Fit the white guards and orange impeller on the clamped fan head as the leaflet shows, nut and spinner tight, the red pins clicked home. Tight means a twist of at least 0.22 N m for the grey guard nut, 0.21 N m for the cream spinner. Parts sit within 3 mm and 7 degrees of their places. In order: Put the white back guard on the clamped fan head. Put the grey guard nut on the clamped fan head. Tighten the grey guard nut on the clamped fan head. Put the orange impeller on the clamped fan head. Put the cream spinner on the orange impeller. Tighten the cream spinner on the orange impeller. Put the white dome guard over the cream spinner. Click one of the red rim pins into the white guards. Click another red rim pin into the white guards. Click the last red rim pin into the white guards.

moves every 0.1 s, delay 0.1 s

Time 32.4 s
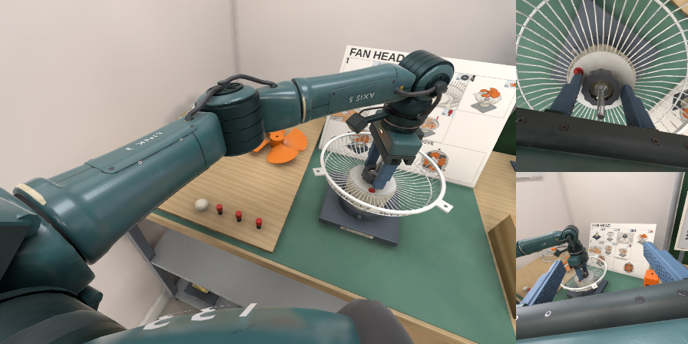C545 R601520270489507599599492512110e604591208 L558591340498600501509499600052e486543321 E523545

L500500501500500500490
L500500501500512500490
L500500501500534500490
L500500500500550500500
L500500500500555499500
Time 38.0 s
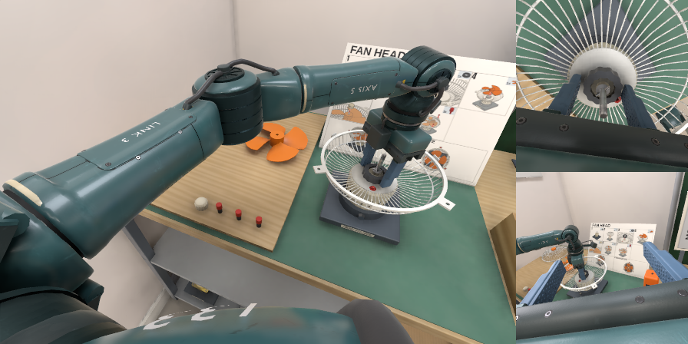C545 R601518270489507599599492512110e606589207 L558589340499600501537501407058e486538321 E523545

L500500500500444501500
L500500500500444500500
L500500500500444500500
L500500500500445500500e500506499
L500500500500445500500
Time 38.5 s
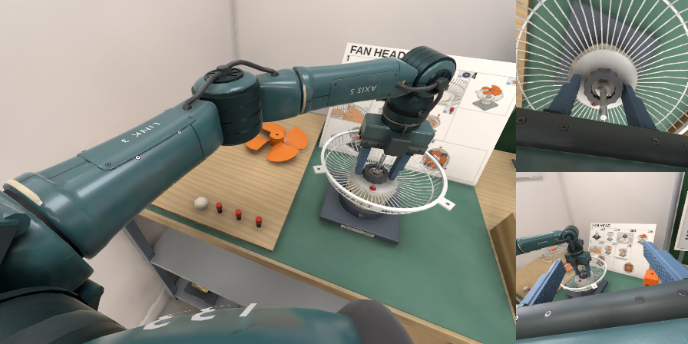C545 R601518270489507599599492512110e606589207 L558590340498600501599502485058e485538321 E523545

L500501500500445500500
L500501500500444501500
L500500500500444501500
L500499500500444500500
L499500500500444500500
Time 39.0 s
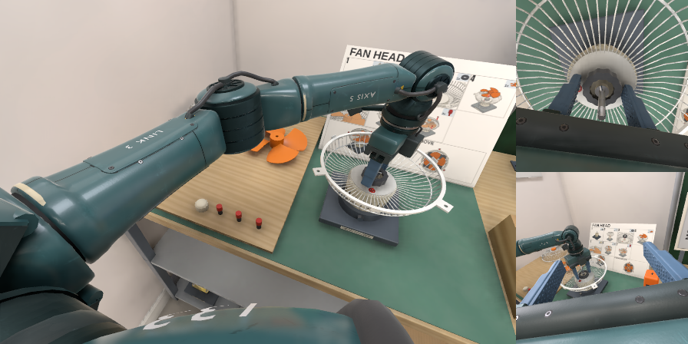C545 R601520270489507599599492512110e604591208 L558591340498600501565500576058e486542321 E523545

L499500500500456500500
L500500500500478500500
hold
hold
L500500500500501500460
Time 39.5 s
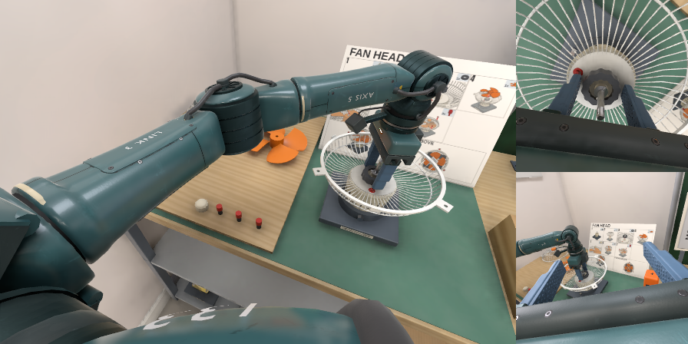C545 R601519270489507599599492512110e604591208 L558591340499600501509499600058e486542321 E523545

L500500500500500500460
L500500500500500500460
L500500501500500500490
L500500501500512500490
L500500501500534500490
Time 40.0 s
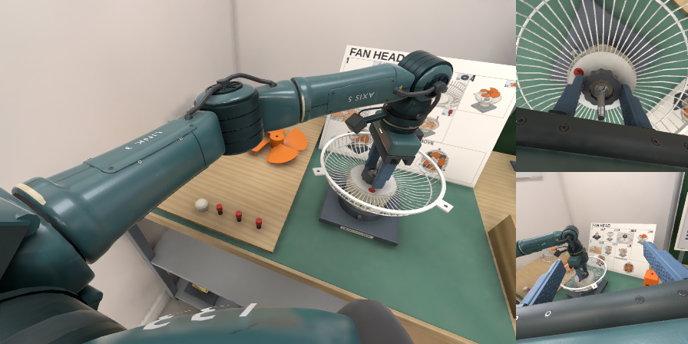C545 R601519270489507599599492512110e605591208 L558591340499600501510499600050e486542321 E523545

L500500500500550500500
L500500500500555500500
L500500500500555500500
L500500500500556500500
L500500499500556500500
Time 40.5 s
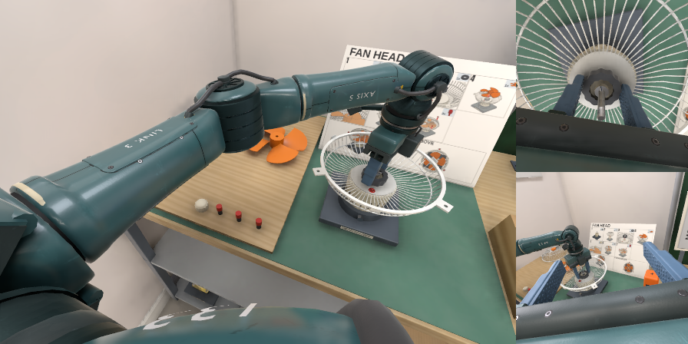C545 R601520270489507599599492512110e604591208 L558591340498600501580501560050e486541321 E523545

L499500499500556499500
L499500499500556499500
L499500499500556500500
L498500499499556500500
L498500499499555500500
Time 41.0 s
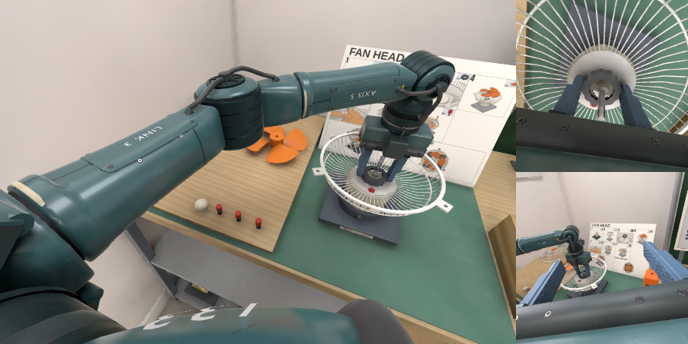C545 R601520270489507599599492512110e604591208 L558591340498600502592502462050e486540321 E523545

L498500499499556500500
L497500499499555500500
L497500499499555500500
L497500500499555500500
L497500500499555500500
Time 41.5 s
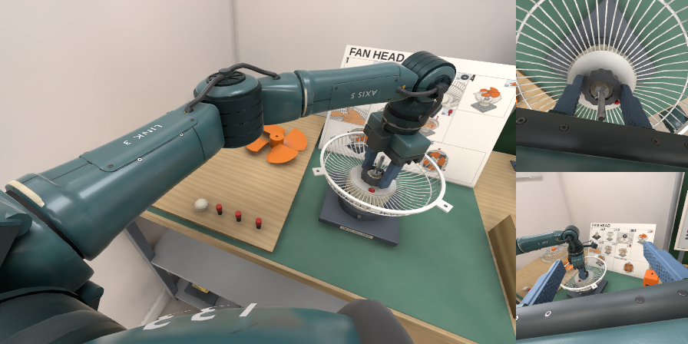C545 R601520270489507599599493512110e604591208 L558591340498600502515502401050e486539321 E523545

L497500501499555500500
L495500501500558501500
L496500502500556501500
L496500503500555501500
L497500503501555501500
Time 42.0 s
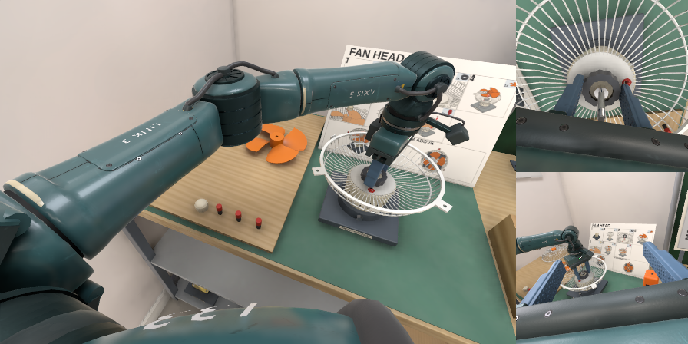C545 R601520270489507599599492512110e604591208 L558591339499600501423500436050e485538322 E523545

L497500504501555500500
L498500504501555500500
L499500504501554500500
L500500504501555500500
L500500504501556499500
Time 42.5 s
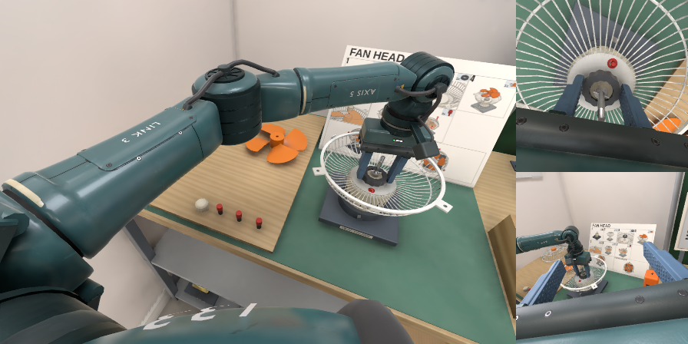C545 R601519270489507599599492512110e605591208 L558591339498600500405498532050e486538322 E523545

L501500504501556499500
L502500503501543499500
L502500503500521499500
hold
hold
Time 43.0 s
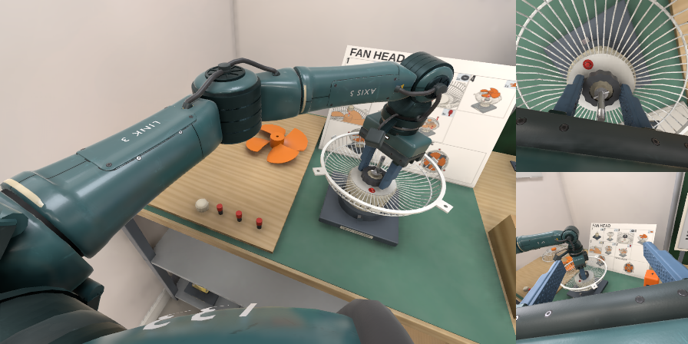C545 R601519270489507599599492512110e605591208 L557591339497600501458498591050e486537322 E523545

L503500502500500499510
L503500502500500499508
hold
hold
L499500500500496500500
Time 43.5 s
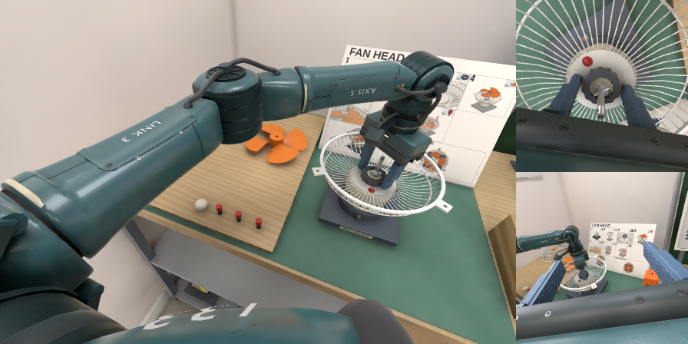C545 R601520270489507599599492512110e604591208 L558591340498600501458498591058e486537321 E523545

L500500500500477500500
L500500500500456500500
L500500500500446500500
L500500500500445500500e499505500
L500500500500445500500
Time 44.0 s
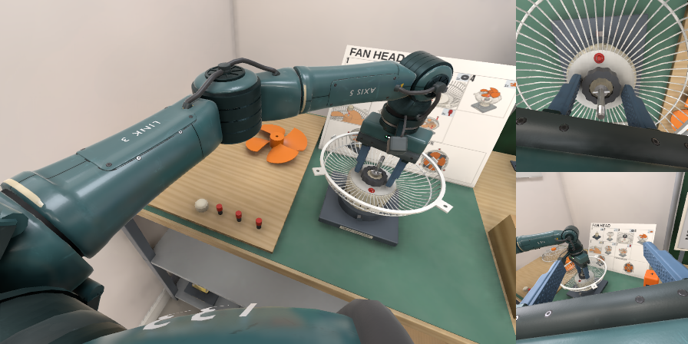C545 R601519270489507599599492512110e604591208 L558591340498600501418498557058e485537322 E523545

L500501500500445501500
L500500500500444501500
L500500499500444500500
L500500500501444500500
L500500501500445500500
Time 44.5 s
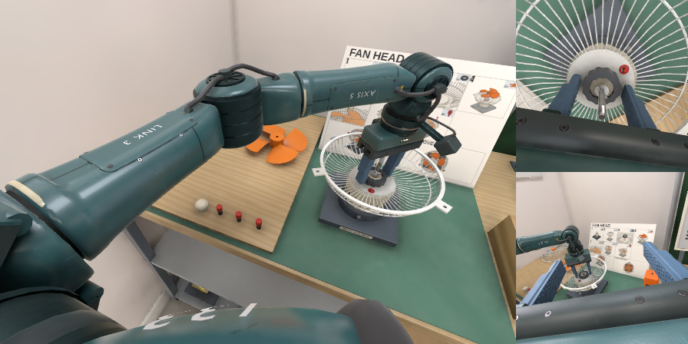C545 R601520270489507599599492512110e604591208 L558592340498600501409499459058e485539321 E523545

L500500500500445500500
L500500500500445500500
L502501498500444500500
L501501499500444500500
L500501500500444500500
